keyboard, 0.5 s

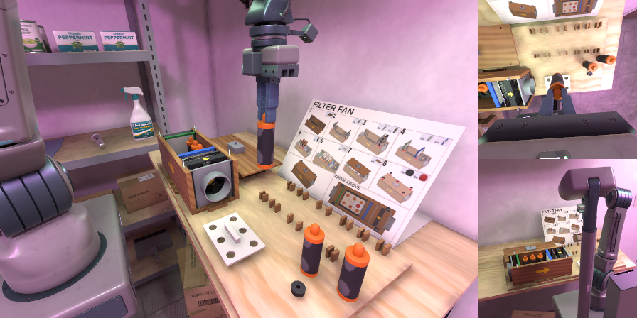R 52 109 436, -1 100 -1, 49 -1 -87, 15. Base. Camera 416, -2 42 91, 100 4 0

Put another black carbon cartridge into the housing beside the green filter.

> a78 w89 k1 j2 x15
